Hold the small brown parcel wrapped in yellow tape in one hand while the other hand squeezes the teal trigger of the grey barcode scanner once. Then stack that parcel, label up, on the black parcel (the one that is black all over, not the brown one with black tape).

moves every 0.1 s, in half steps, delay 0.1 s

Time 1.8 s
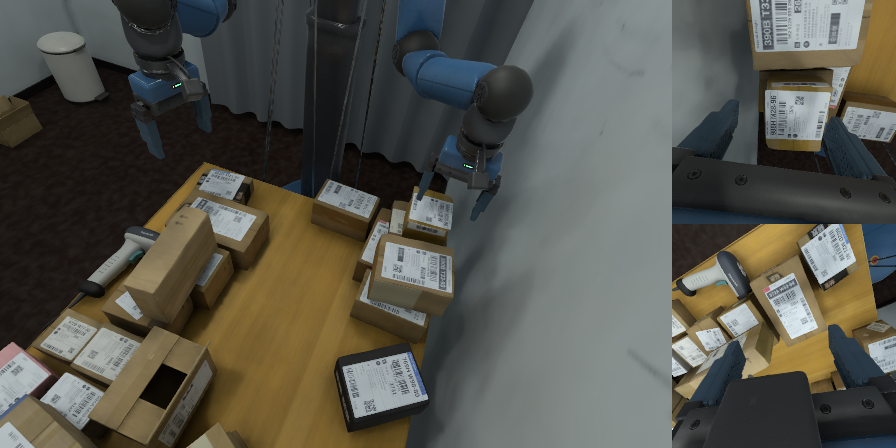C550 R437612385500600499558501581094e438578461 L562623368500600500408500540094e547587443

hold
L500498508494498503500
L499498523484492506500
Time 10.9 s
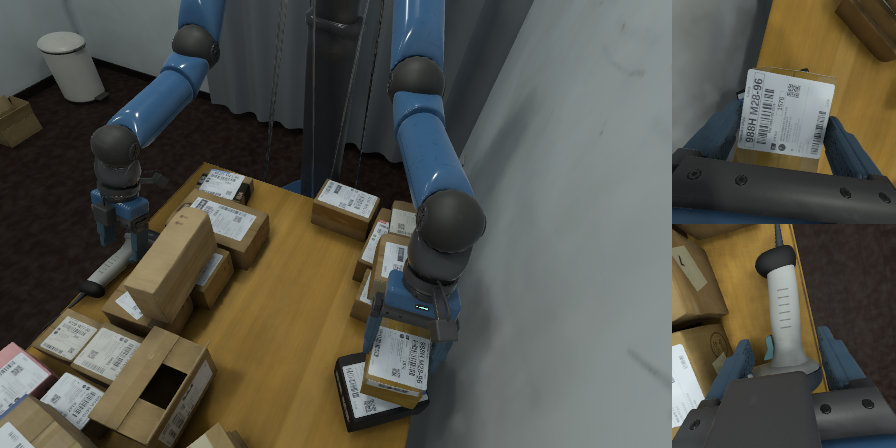C550 R401670361486594468408500540072e426604457 L534635300492593465403501524088e539582400

R497520494
R499512499
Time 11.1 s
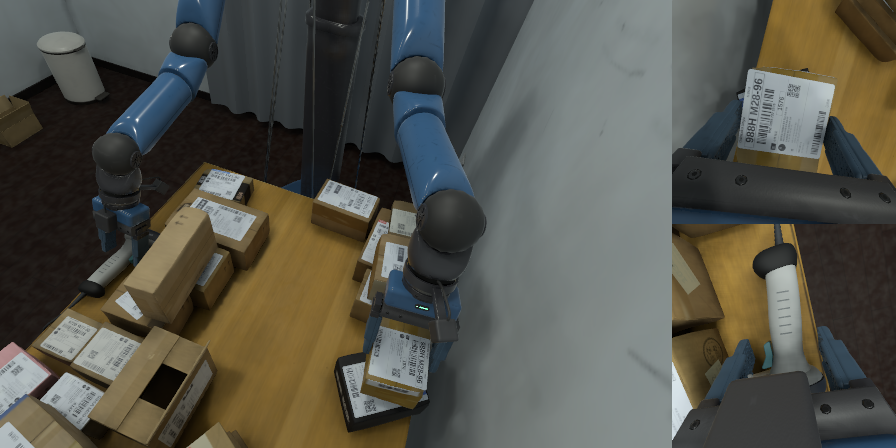C550 R400673360486594468408500540072e426602455 L534635300492593465403501524088e539582400

R500504500
hold
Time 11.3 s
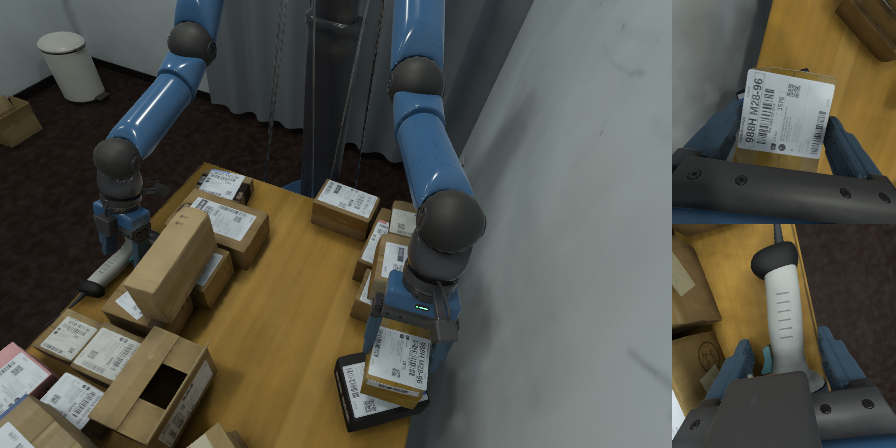C550 R400675360486594468408500540072e426601455 L534635300492593465403501524088e539582400

hold
R499498501500500500460
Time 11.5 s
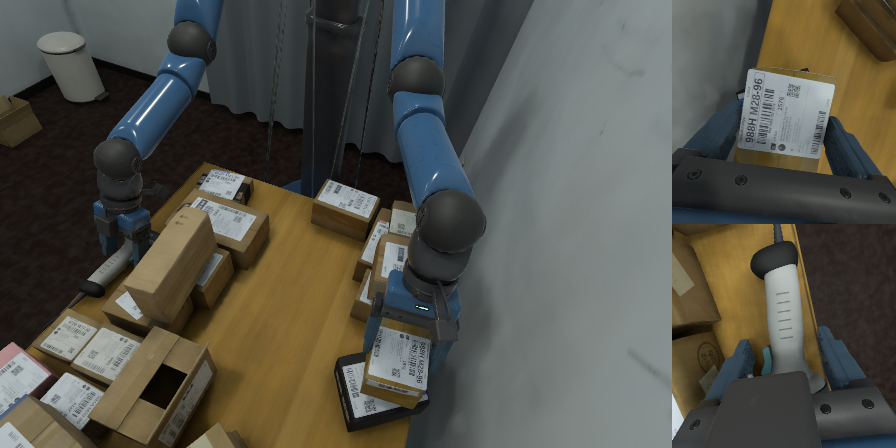C550 R400675360486594468408500540072e426601454 L534635300492593465403501524088e539582400

R499500501500500500460
R500500500500500500460
hold
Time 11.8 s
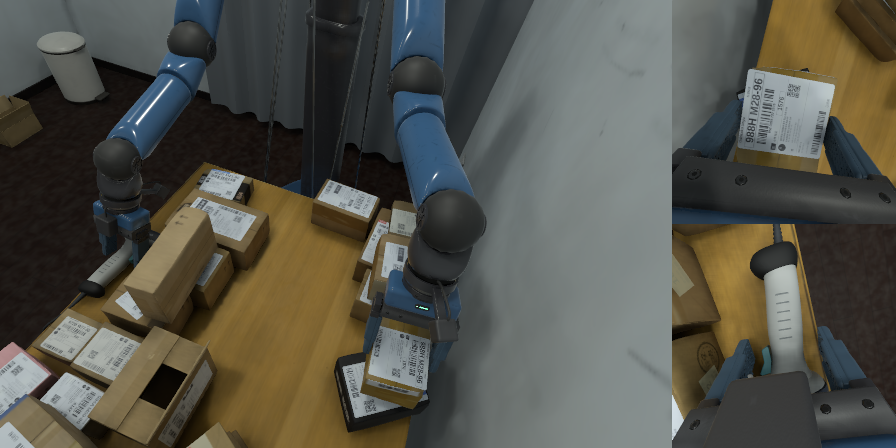C550 R400675360486594468408500540072e426601454 L534635300492593465403501524088e540582400

R501498501500500500460
R500498503500500500460
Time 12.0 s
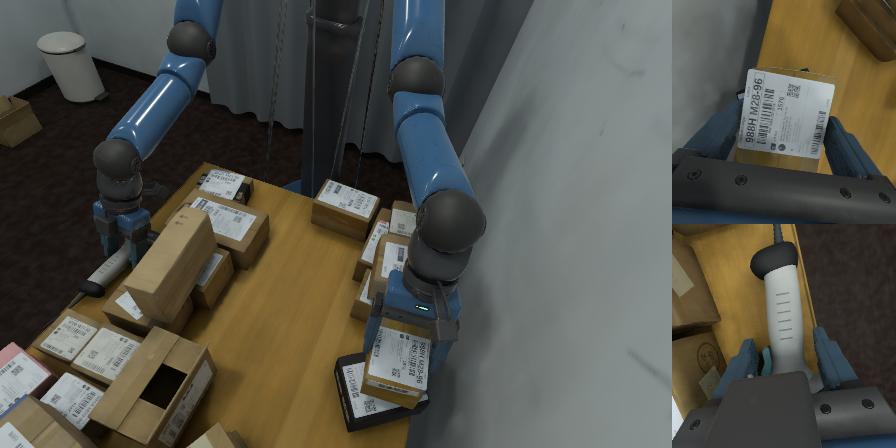C550 R400675360486594468408500540055e426601454 L534635300492593465403501524088e540582400

R500498503500500500490
R500498500500500500490
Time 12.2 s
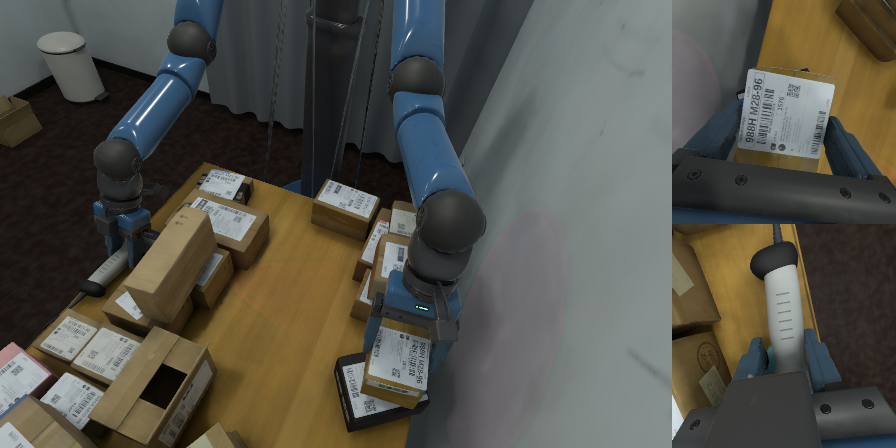C550 R400675360486594469408500540044e426601454 L534635300492593465403501524088e540582400

R500498500500500500490
hold
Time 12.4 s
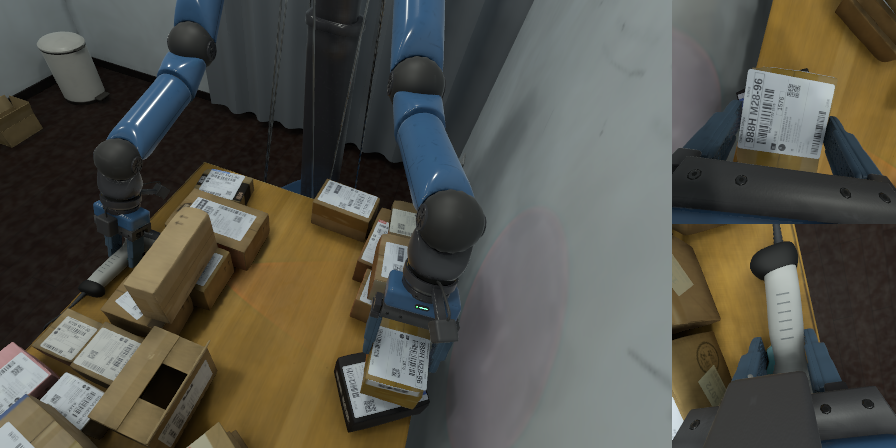C550 R400675360486594469408500540044e426601454 L534635300492593465403501524088e539582400

hold
hold
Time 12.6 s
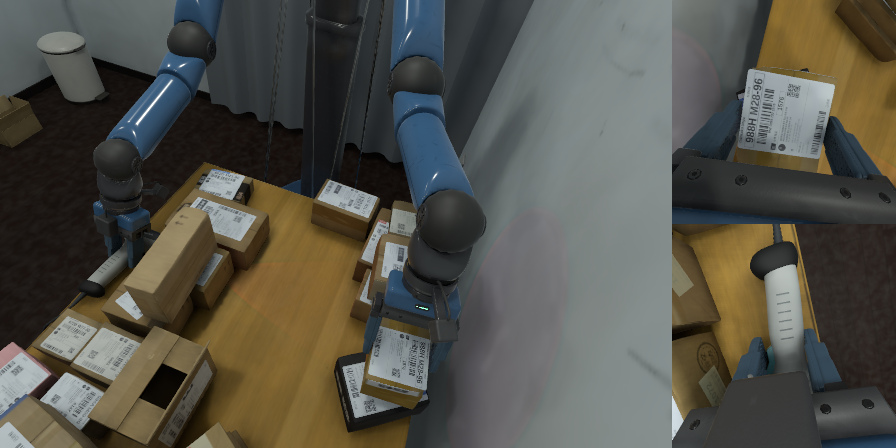C550 R400675360486594469408500540044e426601454 L534635300492593465403501524088e539582400

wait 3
R500496503
hold
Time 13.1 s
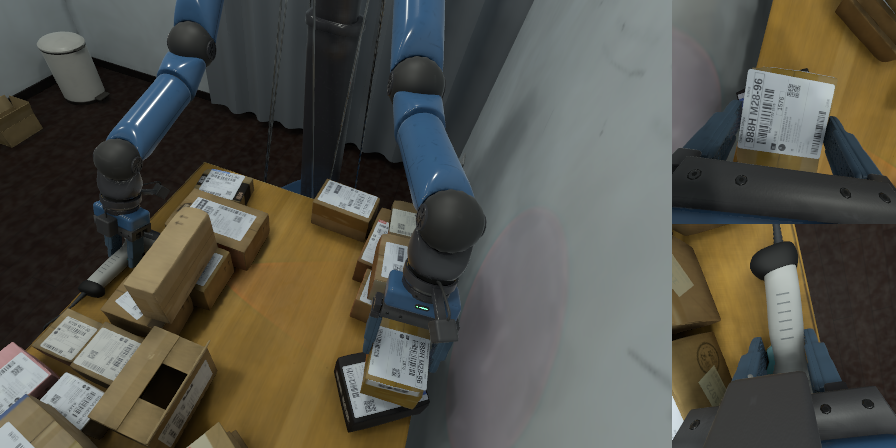C550 R400675360486594469408500540044e426601454 L534635300492593465403501524088e540582400

hold
hold
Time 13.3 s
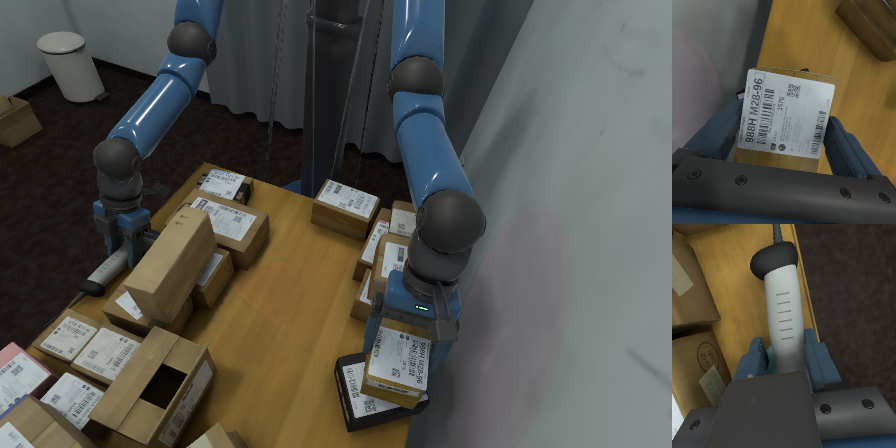C550 R400675360486594469408500540044e426602455 L534635300492593465403501524088e539582400

hold
R500498500500500500528
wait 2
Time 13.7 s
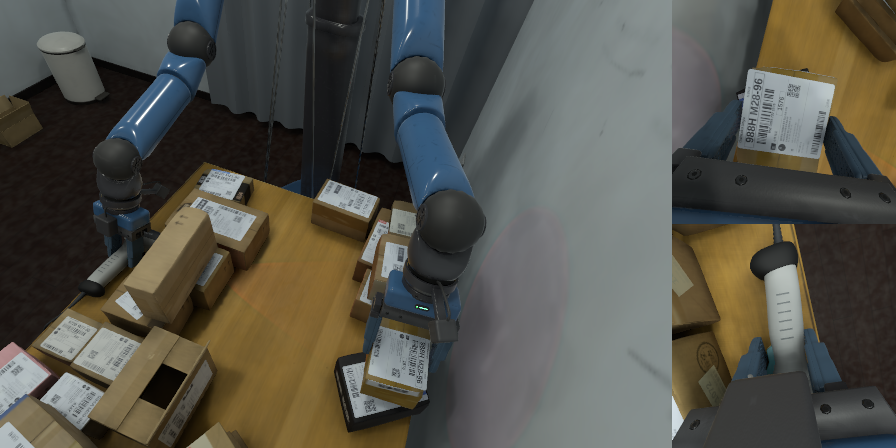C550 R400675360486594469408500540044e426601454 L534635300492593465403501524088e539582400

hold
hold
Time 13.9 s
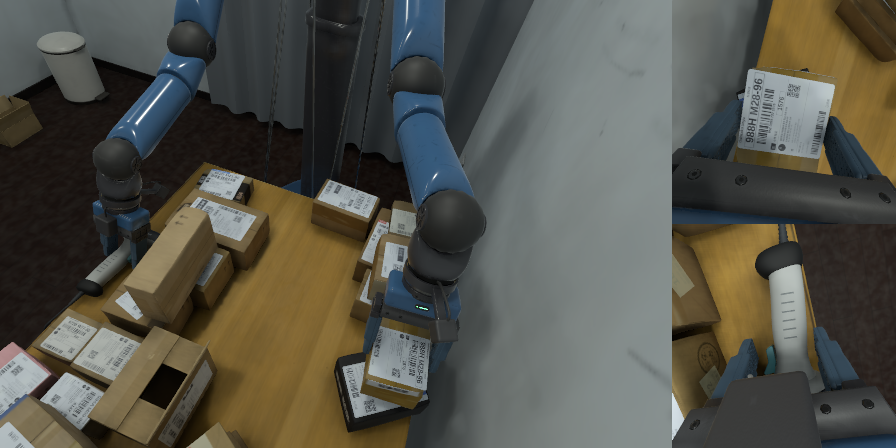C550 R400675360486594469408500540072e426601454 L534635300492593465403501524088e540582400

hold
R501488504 L499506499
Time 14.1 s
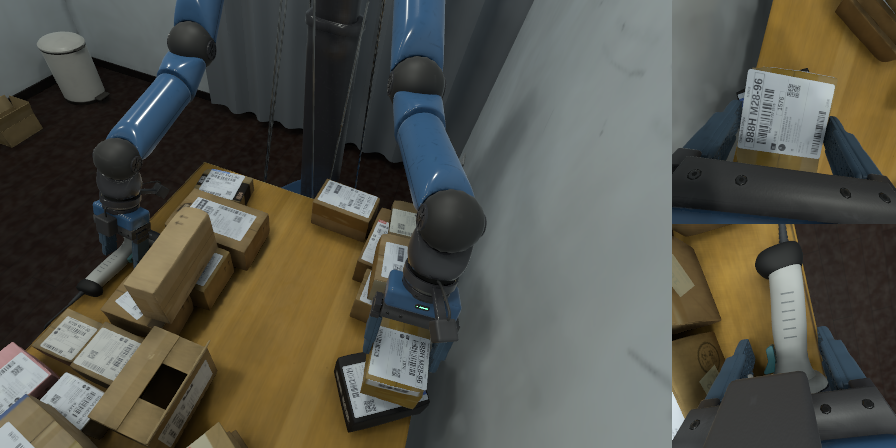C550 R400675360486594469408500540072e426601454 L534635300492593465403501524088e540582400

R504466510 L499522496499498501500
R508446515 L499532496
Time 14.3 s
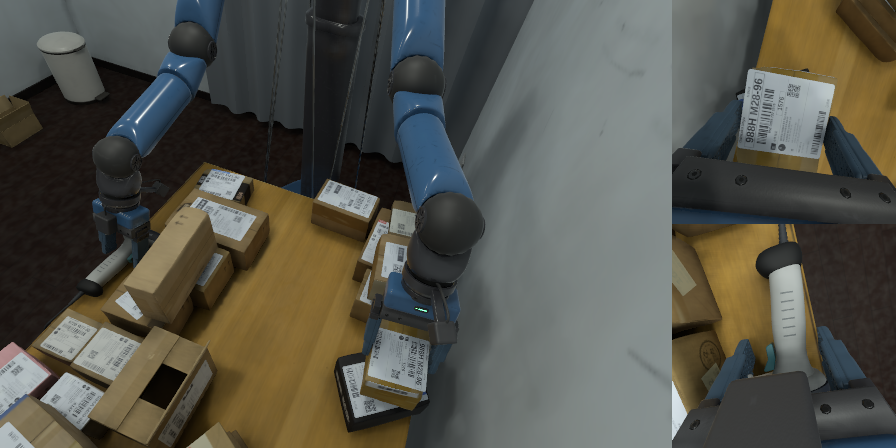C550 R400673361486594469408500540072e426602455 L534637299492593465403501524088e539582400

R509434519 L500534497500500503500
R507422520 L499528499
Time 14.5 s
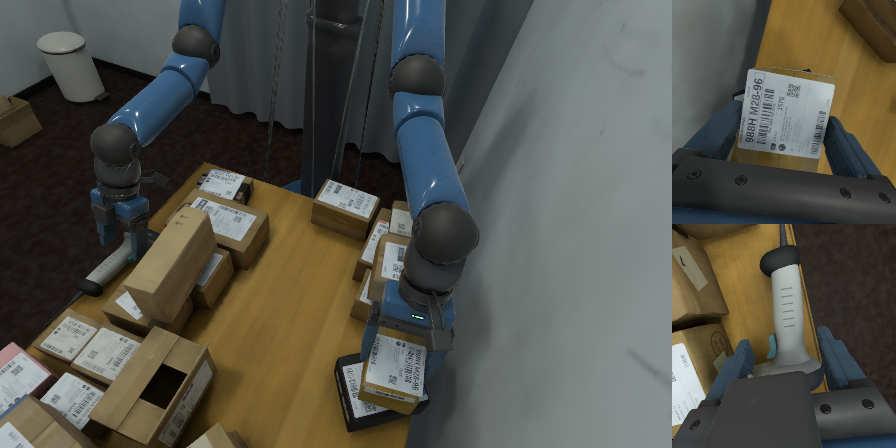C550 R401666362486594469408500540072e427604458 L533641299492593465403500524088e539581400

R507412520 L500520500
R510408520 L500512500
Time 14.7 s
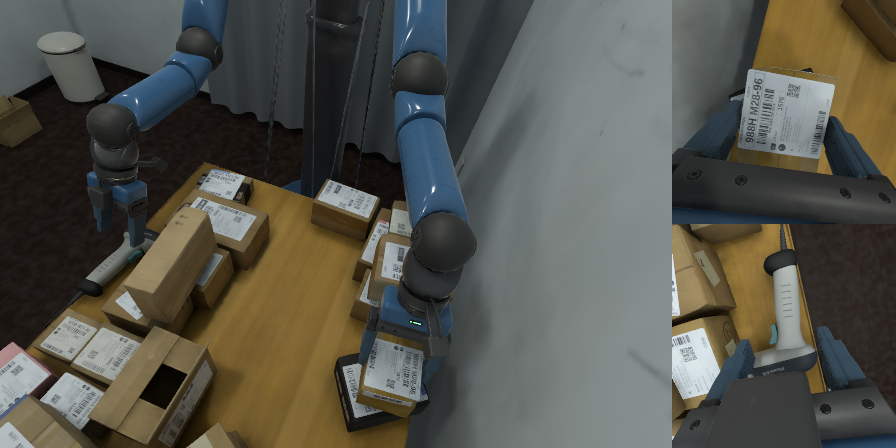C550 R402655365486594468408500540072e428607461 L533645298491593465403500524088e540579398

R509408519 L500506500
R506422516 L500502500
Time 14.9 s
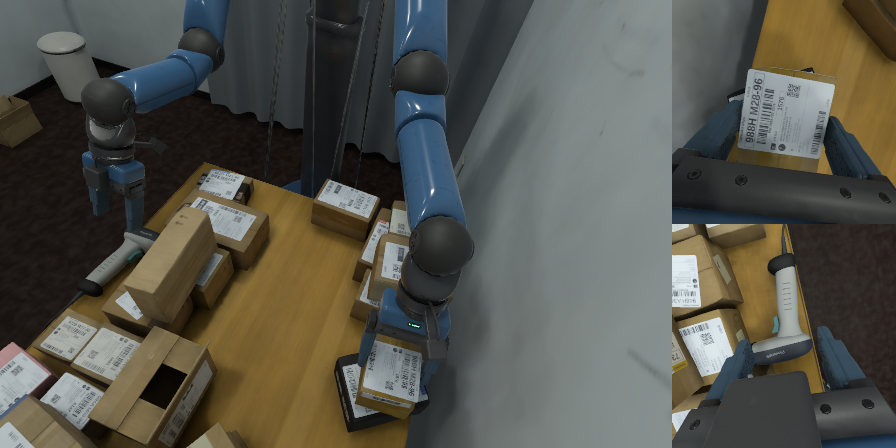C550 R403647367486594468408500540072e428608462 L533646298491593465403500524088e540578398

R505446512 L499500501500498500500
R503470506
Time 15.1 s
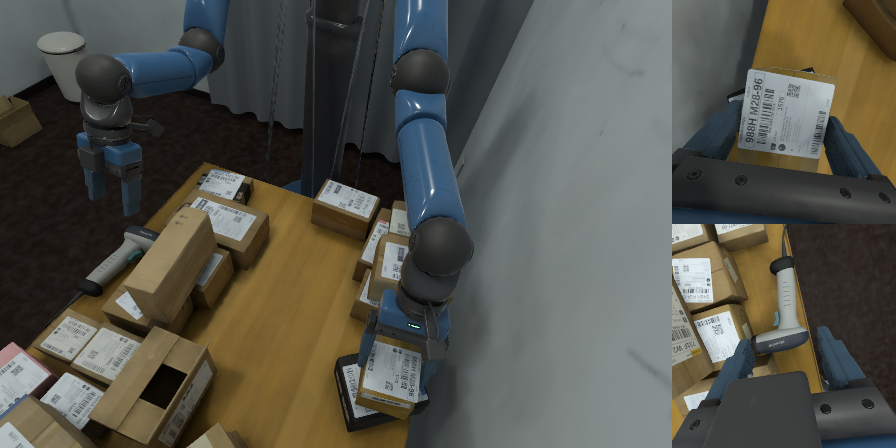C550 R404639368486594468408500540072e428607462 L533646298491593465403500523088e540578398

R501488501 L500498500500500500500
hold
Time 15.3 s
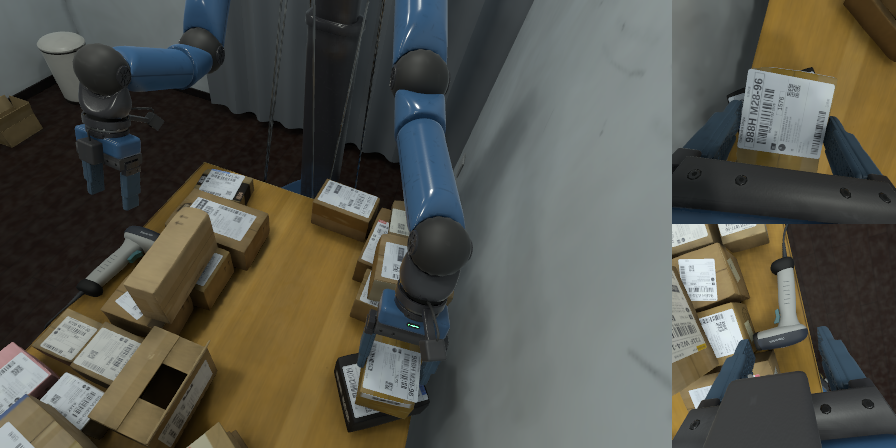C550 R404637369486594469408500540072e428607461 L533646298492593465403500523088e539578398

hold
L500500500500500500506
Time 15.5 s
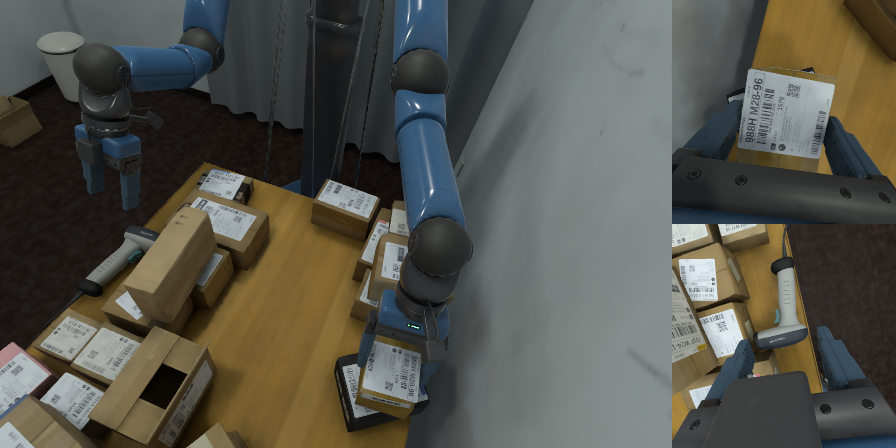C550 R404637369486594469408500540072e428607461 L533646298492593465403500523088e540578398

hold
hold
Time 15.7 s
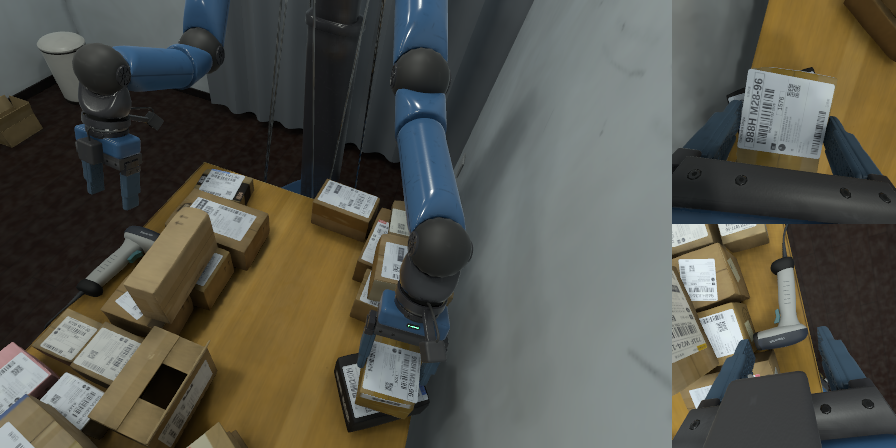C550 R404637369486594469408500540072e428607461 L533646298492593465403500523088e540577397

hold
L500496503
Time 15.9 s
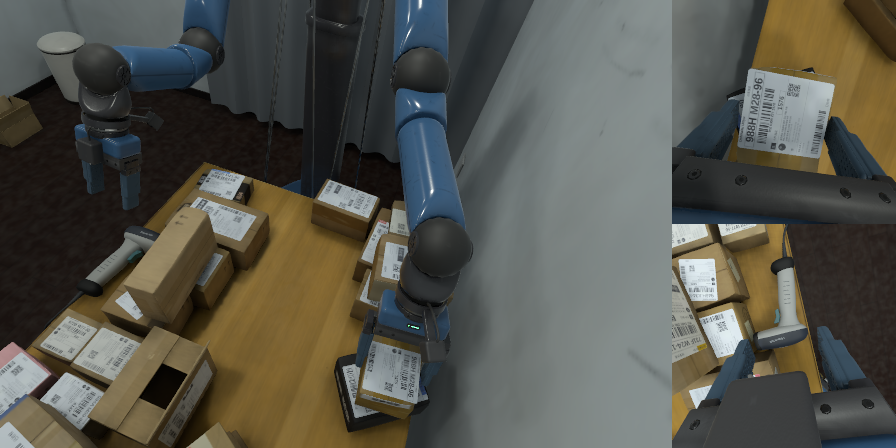C550 R404637369486594469408500540072e428607461 L533646298492593465403500523094e540577397

L501482507
L504464513
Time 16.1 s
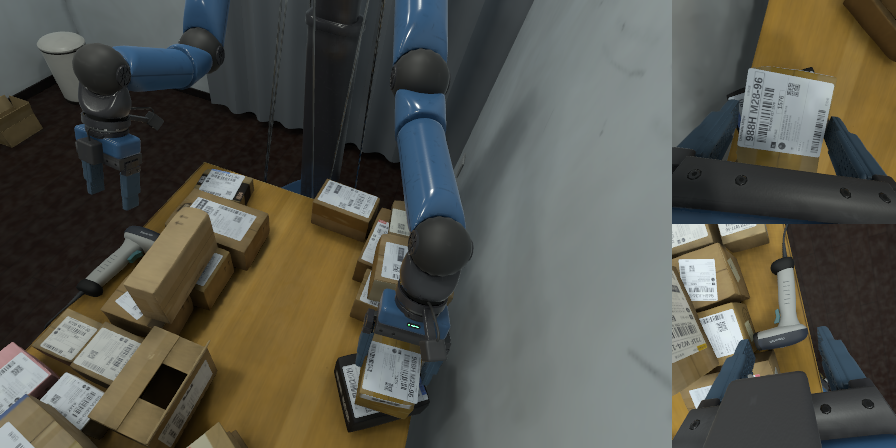C550 R404637369486594469408500540072e428607461 L533645298491593465403500523094e540578398

L506448519
L506434522
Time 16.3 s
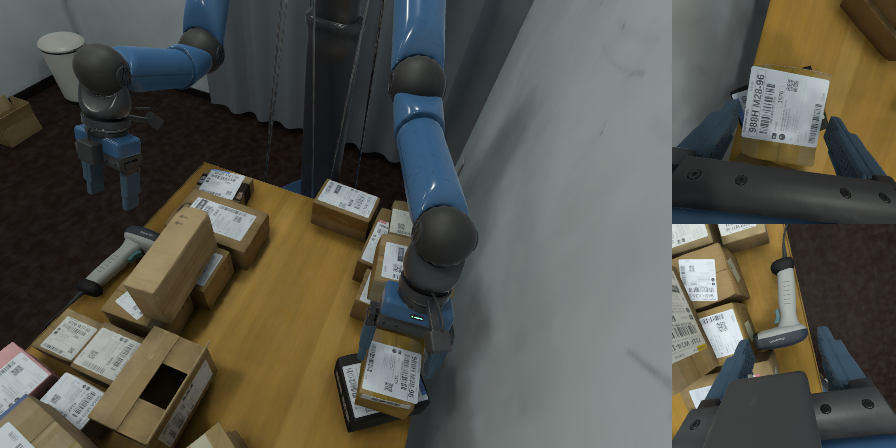C550 R404637369486594469408500540072e428607461 L534638301491593465403500523094e540583401

L505424520
L505424520
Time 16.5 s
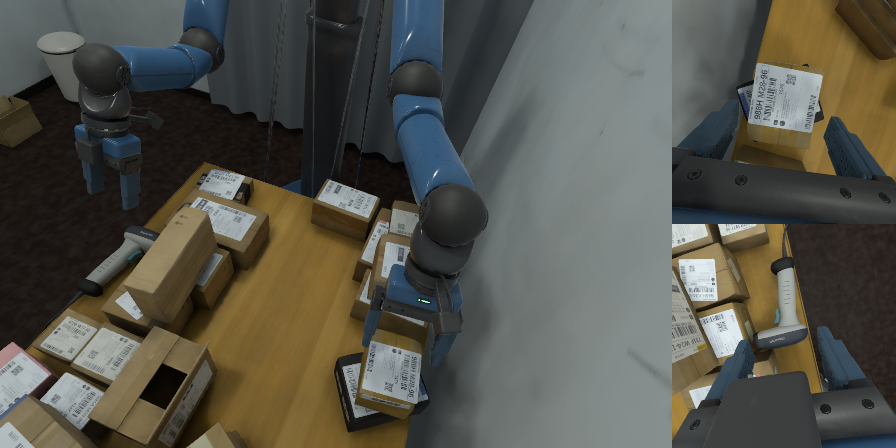C550 R404637369486594469408500540072e428607461 L534632302491593465403500523094e540585402

L503442516
L502462509
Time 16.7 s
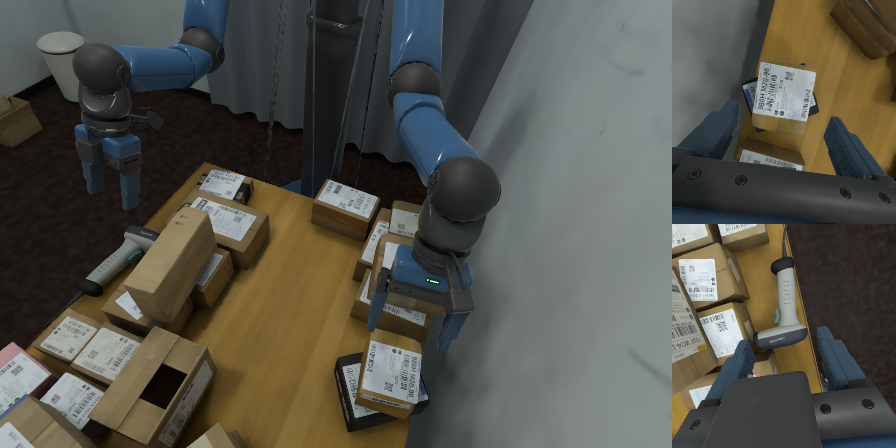C550 R404637369486594469408500540072e428607461 L535624304492593465403500523094e540586403

L503482503
hold
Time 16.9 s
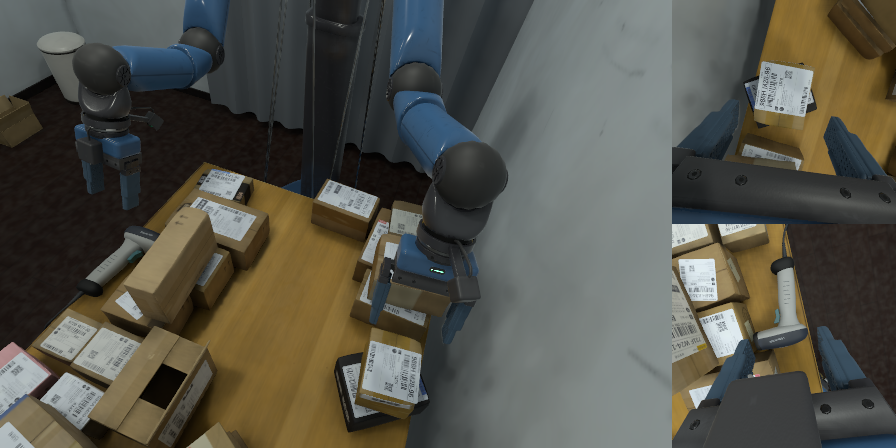C550 R404637369486594469408500540072e428607461 L535621305492593465403500523094e540586403

L500500500
hold
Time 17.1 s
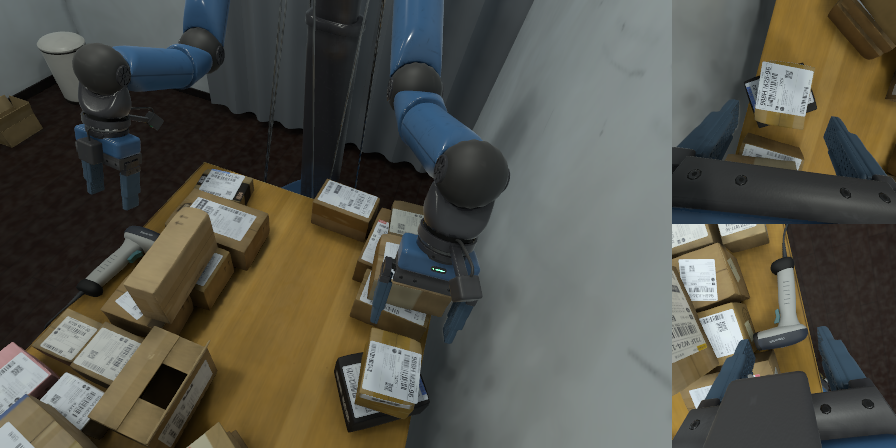C550 R404637369486594469408500540072e428607461 L535621305491593465403500523094e540586403

hold
hold
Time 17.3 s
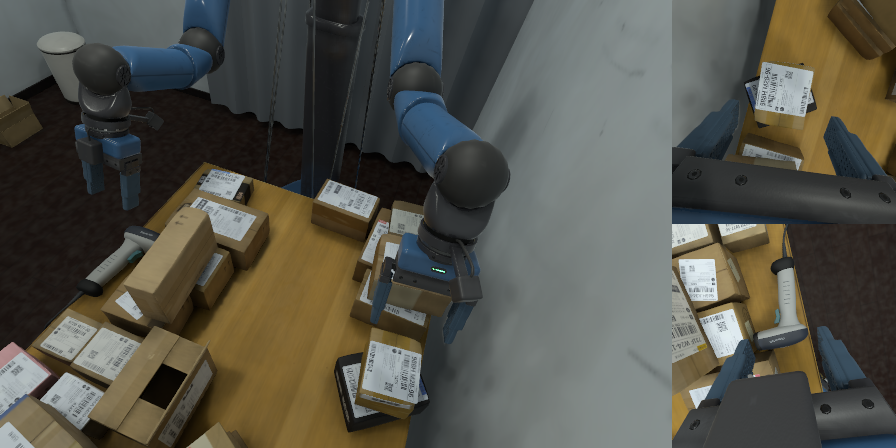C550 R404637369486594469408500540072e428607461 L535621305491593465403500523094e540586403

hold
hold
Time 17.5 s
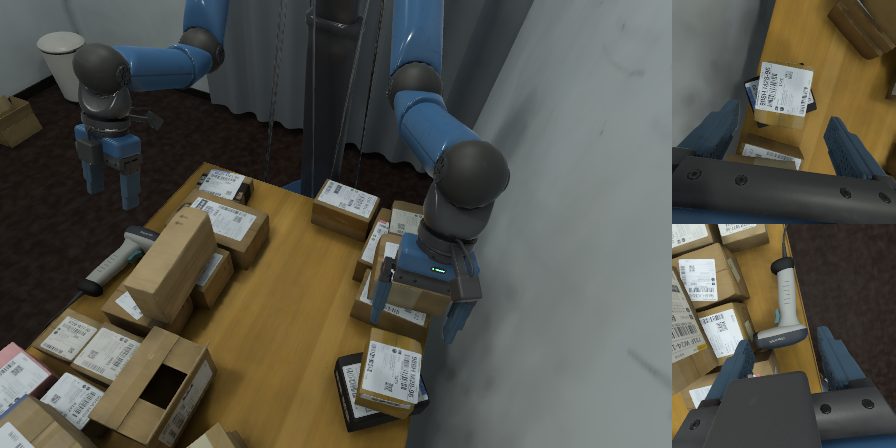C550 R404637369486594469408500540072e428607461 L535621305491593465403500523094e540586403

hold
hold
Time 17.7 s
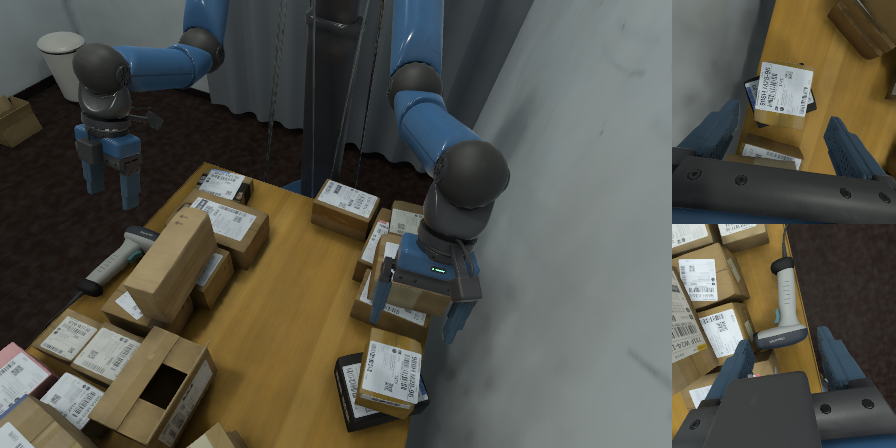C550 R404637369486594469408500540072e428607461 L535621305491593465403500523094e540586403

done
